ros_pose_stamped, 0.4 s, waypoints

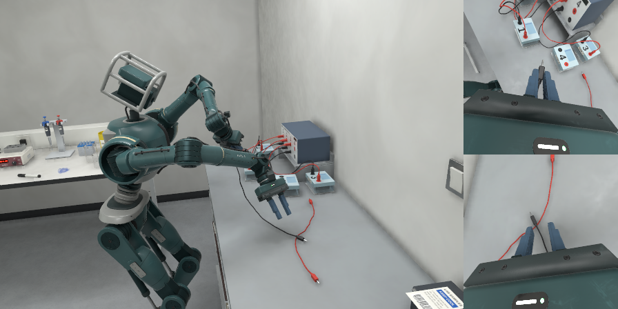R 627 -252 93, 42 -47 -77, -81 -57 -10, 30. L 446 18 249, 30 63 -72, 91 -42 1, 11. Base. Camera 625 -1452 765, -13 93 -34, 99 12 -6
right_pose: {position: {x: 0.6272, y: -0.2519, z: 0.0926}, orientation: {x: 0.828, y: -0.448, z: 0.318, w: 0.114}}
right_gripper: {position: 0.0298}
left_pose: {position: {x: 0.4455, y: 0.0181, z: 0.2492}, orientation: {x: -0.780, y: -0.500, z: -0.319, w: 0.199}}
left_gripper: {position: 0.0108}
base: {forward: 0.0000, left: 0.0000, turn_left: 0.000}

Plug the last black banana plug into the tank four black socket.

right_pose: {position: {x: 0.6586, y: -0.2453, z: 0.0623}, orientation: {x: 0.867, y: -0.325, z: 0.355, w: 0.131}}
left_pose: {position: {x: 0.4507, y: 0.0113, z: 0.2492}, orientation: {x: -0.780, y: -0.500, z: -0.320, w: 0.199}}
left_gripper: {position: 0.0000}
base: {forward: 0.0000, left: -0.0003, turn_left: 0.000}
